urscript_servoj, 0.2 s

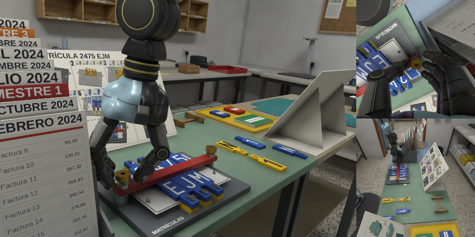R joints -26 39 9 118 -7 18 -31, 545 346 84, 4 11 -99, 33 94 11, 33, tips 0 -29 176, 30 25 178, 0 27 178, -30 27 178. Torso joints 624. Base. Camera 97 511 335, 82 -49 -29, -49 -87 9
servoj([-0.4552, 0.6870, 0.1629, 2.0534, -0.1136, 0.3187, -0.5473])
rq_move(199)
set_thumb([0.000, -0.029, 0.176])
set_index([0.030, 0.025, 0.178])
set_middle([0.000, 0.027, 0.178])
set_ring([-0.030, 0.027, 0.178])
set_torso([0.624])
set_base([0.000, 0.000, 0.0000])

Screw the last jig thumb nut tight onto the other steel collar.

servoj([-0.3197, 0.7184, 0.3070, 2.0218, -0.2291, 0.3878, -0.9326])
rq_move(200)
set_index([0.030, 0.027, 0.179])
set_ring([-0.030, 0.026, 0.178])
set_base([0.000, 0.000, 0.0001])
